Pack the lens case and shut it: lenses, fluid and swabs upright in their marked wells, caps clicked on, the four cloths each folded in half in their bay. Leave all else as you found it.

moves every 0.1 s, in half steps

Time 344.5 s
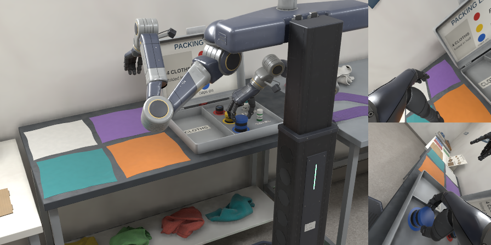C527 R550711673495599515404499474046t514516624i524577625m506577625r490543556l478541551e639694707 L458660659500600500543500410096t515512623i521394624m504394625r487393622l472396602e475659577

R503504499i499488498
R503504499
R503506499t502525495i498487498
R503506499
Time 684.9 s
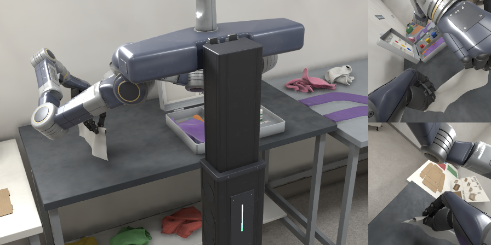C527 R419692620499600500409499458000t515536626i526548625m505550627r490543556l478542551e509666664 L403689656500600501409501459000t517460623i523448624m503454624r490457556l478458551e394664579

R558490516501498498500 L557490515
R558492518 L558490518500498500500
R558494518 L558492518
R559494519 L558494518
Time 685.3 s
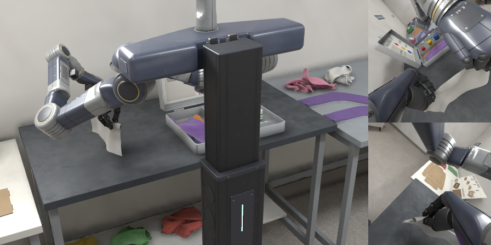C527 R432690624499600500409499458000t515536626i526548625m505550627r490543556l478542551e518670669 L415687661500600501409500458000t517460623i523448624m503454624r490457556l478458551e396666583

R559494519498498499500 L558494518e505500519
R558494518 L559494519e504498521
R559496520 L559496519e507500525
R557496520 L559498520501498498500
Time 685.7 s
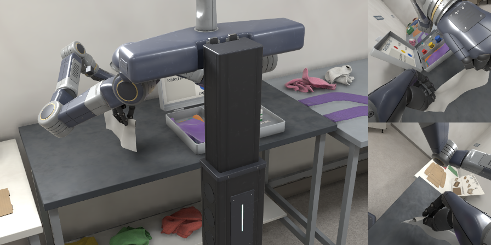C527 R444689629499600499410499457000t515536626i526548625m505550627r490543556l478542551e529674672 L428686665500600501409500458000t517460623i523448624m503454624r490457556l478458551e397666587

R557498520e547510511 L557498520
R557500520 L555498519500500500500
R555500519 L555498519
R555498519 L555498519
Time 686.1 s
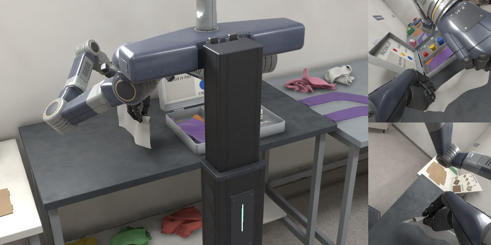C527 R456689634499600499410499457000t515536626i526548625m505550627r490543556l478542551e540678673 L440686670501600500410501457000t517460623i523448624m503454624r490457556l478458551e399666594

R555500519 L557498520
R554500521 L556498522e510492533
R556500522 L554500521
R556500522 L554500521
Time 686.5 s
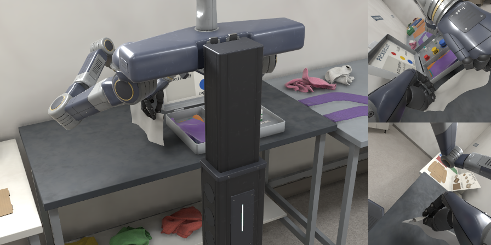C527 R468689639499600499410499457000t515536626i526548625m505550627r490543556l478542551e552682672 L452686675500600500410501457000t517460623i523448624m503454624r490457556l478458551e402665601

R554500521 L554500521
R552502520e550510491 L552500520
R547502518 L547502518
R539500515 L539502515
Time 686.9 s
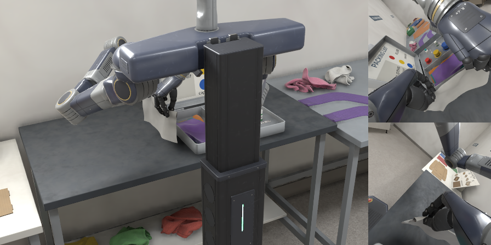C527 R480690643499600499410499457000t515536626i526548625m505550627r490543556l478542551e563685669 L463687680501600500410501457000t517460623i523448624m503454624r490457556l478458551e406665608

R528500510 L528500510
R519500506 L519498506
R508500501
L503500499
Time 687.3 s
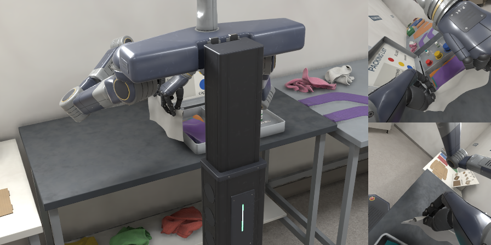C527 R484690645499600499410499457000t515536626i526548625m505550627r490543556l478542551e567686667 L468687682501600500410501457000t517460623i523448624m503454624r490457556l478458551e408665611

hold
hold
hold
L502498496
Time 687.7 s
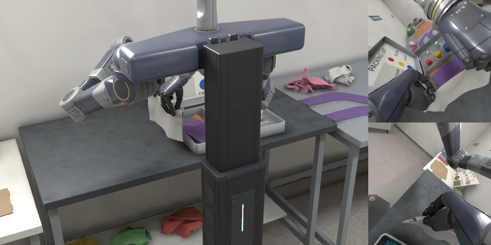C527 R484690645499600499410499457000t515536626i526548625m505550627r490543556l478542551e567686667 L468687682501600501410501457000t517460623i523448624m503454624r490457556l478458551e408665611

hold
hold
R499500497
hold
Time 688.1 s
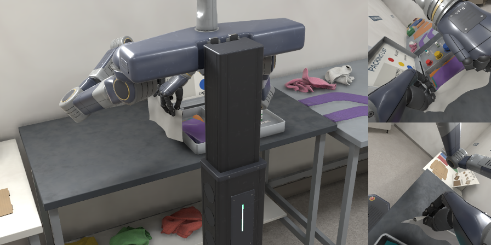C527 R484690645499600499410499457000t515536626i526548625m505550627r490543556l478542551e566686667 L468687682501600501410501457000t517460623i523448624m503454624r490457556l478458551e408665611

hold
hold
R501500498
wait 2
R503500497 L504500500
R505500498 L508500501
R509502499502502501500 L513500501500502500500
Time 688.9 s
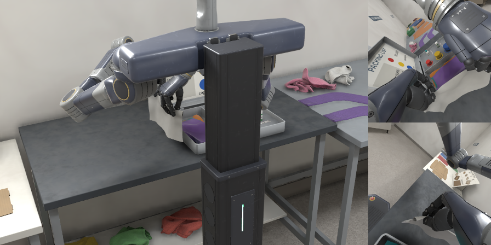C527 R484690645499600499410499457000t515536626i526548625m505550627r490543556l478542551e567686667 L468687682501600500410501457000t517460623i523448624m503454624r490457556l478458551e408665611

R511502500502504501500 L514502502500504500500e502492510
R514502502500504500500 L521504502
R516504503501504498500 L524504504499504502500
R520506504501504498500 L526506505499506502500
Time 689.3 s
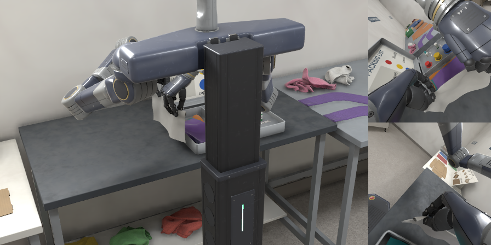C527 R487691646499600500409500460000t515536626i526548625m505550627r490543556l478542551e570688665 L472688683500600500408500460000t517460623i523448624m503454624r490457556l478458551e409664614

R522508505500506500500 L527508507
R522508505500506500500 L527508507500504500500
R522506505501504498500 L527508507500504500500
R521506507 L527508509502504501500
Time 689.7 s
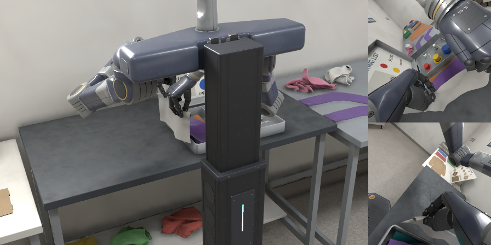C527 R492693648500600500407500463000t515536626i526548625m505550627r490543556l478542551e574690660 L478690685500600500407500463000t517460623i523448624m503454624r490457556l478458551e413664618

R523508508500502500500 L526510511
R525510508 L524510510
R524508510 L525510508
R525508508 L527510509500500500500
